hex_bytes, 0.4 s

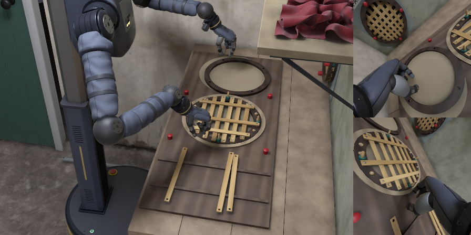R 78 1200 1375, 5 99 -13, 93 0 37, 11, tips 15 29 124, 15 65 126, 6 43 74, -10 40 66, -22 39 60. L 216 1160 1876, 0 100 0, -98 0 21, 12, tips 15 -28 124, 15 -66 126, 6 -44 74, -10 -40 66, -21 -39 60. Base. Camera 1285, 0 63 77, 100 1 0

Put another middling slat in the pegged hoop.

5475018E68777FEBAEE29800800800800800800800800800800800800800800800800800800800800800E05800800800800800800800800800800800800800800800800800800
